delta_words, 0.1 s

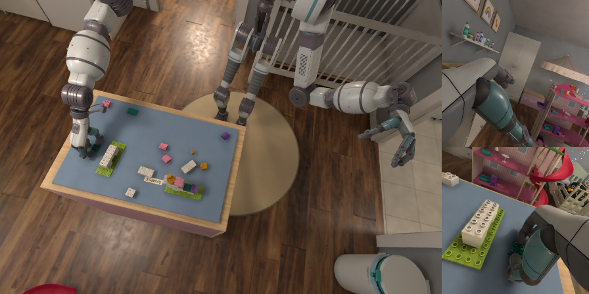R -460 1011 401, 16 98 -7, -38 0 -93, 13, tips 24 34 133, 26 80 136, 8 54 93. L 647 699 323, -73 43 -53, -36 41 84, 119, tips 21 13 152, 30 -130 154, 6 -130 154. Base. Camera 1022, 10 91 39, 99 -11 0

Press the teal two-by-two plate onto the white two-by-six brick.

R down 2 close 1t500500500i500499499m500499497 L right 0 B500500500
